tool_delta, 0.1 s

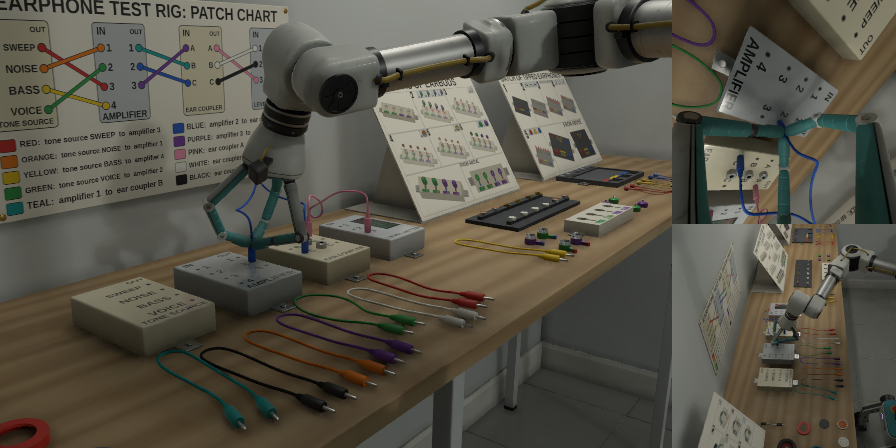R -124 279 906, -28 93 24, -71 -37 60, 3, tips 0 -7 166, 7 4 167, -7 4 167. Base. Camera 318, 0 25 97, 100 0 0

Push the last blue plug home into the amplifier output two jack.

R499498503500500500497t500501500i496498498m504498498 B500500500
